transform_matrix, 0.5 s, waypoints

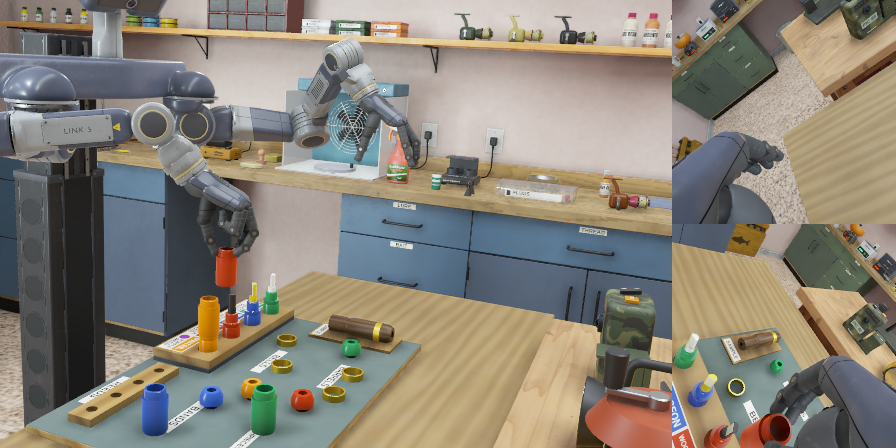R 489 -184 198, 1 3 -100, 79 61 3, 20, tips 14 28 124, 24 63 126, 6 63 125, -10 43 56, -22 42 51. L 560 275 316, -1 0 -100, -99 -17 1, 96, tips 15 12 123, 21 -106 124, 4 -106 125, -13 -107 122, -28 -104 102. Base. Camera 1200 -1142 511, -46 86 -22, 88 48 6
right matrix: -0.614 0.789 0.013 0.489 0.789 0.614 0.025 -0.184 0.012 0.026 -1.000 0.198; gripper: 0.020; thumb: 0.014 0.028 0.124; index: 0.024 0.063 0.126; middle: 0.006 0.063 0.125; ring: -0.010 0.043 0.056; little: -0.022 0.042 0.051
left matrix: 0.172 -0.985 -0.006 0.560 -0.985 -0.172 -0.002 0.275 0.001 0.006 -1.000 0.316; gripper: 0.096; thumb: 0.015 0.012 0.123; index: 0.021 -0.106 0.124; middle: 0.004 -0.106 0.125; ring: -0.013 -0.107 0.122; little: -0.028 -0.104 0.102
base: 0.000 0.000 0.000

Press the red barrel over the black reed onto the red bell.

right matrix: -0.641 0.767 0.016 0.482 0.767 0.640 0.034 -0.160 0.016 0.034 -0.999 0.181; gripper: 0.006; thumb: 0.017 0.048 0.118; index: 0.022 0.052 0.123; middle: 0.006 0.057 0.122; little: -0.021 0.042 0.051
left matrix: 0.171 -0.985 -0.006 0.559 -0.985 -0.171 -0.002 0.275 0.001 0.006 -1.000 0.316
